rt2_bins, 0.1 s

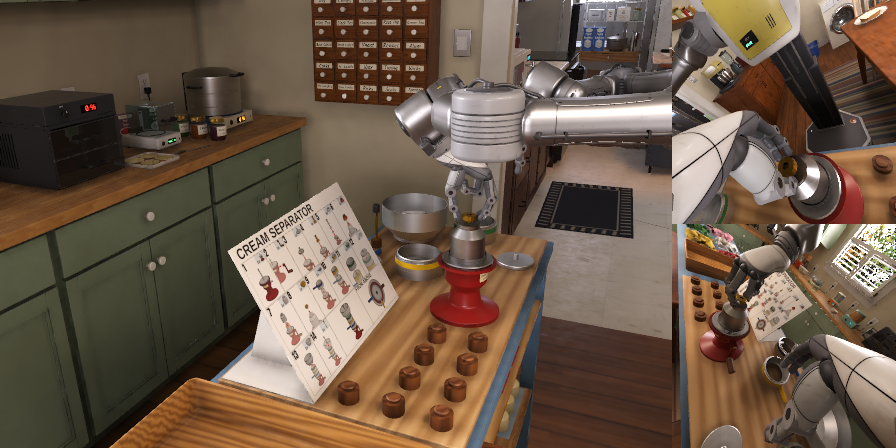R 524 -189 267, 0 0 -100, 77 64 0, 83, tips 10 1 134, 26 100 135, 7 101 136, -11 43 71. L 536 63 243, 0 -1 -100, 89 46 0, 30, tips 15 -28 134, 26 -74 135, 7 -74 135, -11 -44 68. Base. Camera 267 1254 679, 41 -84 -35, -90 -43 -2

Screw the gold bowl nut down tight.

0 128 128 128 128 128 128 50 128 128 128 128 128 128 128 128 128 128 128 128 128 129 128 128 128 172 182 128 128 128 128 128 128 128 128 128 128 128 129 128 128 128
